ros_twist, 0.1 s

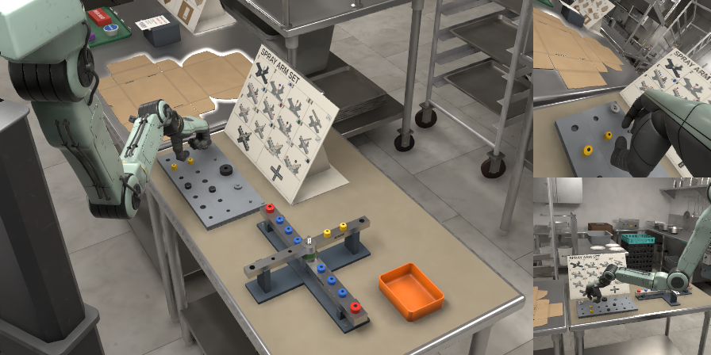R 651 192 60, 8 0 -100, 100 -6 8, 9, tips 22 36 128, 23 76 130, 8 52 89, -13 49 80. Base. Camera -636 -864 1265, 66 42 -62, 50 -86 -4

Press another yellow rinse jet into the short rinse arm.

twist: {linear: {x: 0.022, y: 0.027, z: -0.059}, angular: {x: 0.00, y: 0.00, z: 0.00}}
gripper: {position: 0.008}
thumb: {thumb_x: 0.000, thumb_y: 0.000, thumb_z: 0.000}
index: {index_x: 0.000, index_y: 0.000, index_z: 0.000}
middle: {middle_x: 0.000, middle_y: 0.000, middle_z: 0.000}
ring: {ring_x: 0.000, ring_y: 0.000, ring_z: 0.000}
cmd_vel: {linear: {x: 0.000, y: 0.000}, angular: {z: 0.00}}
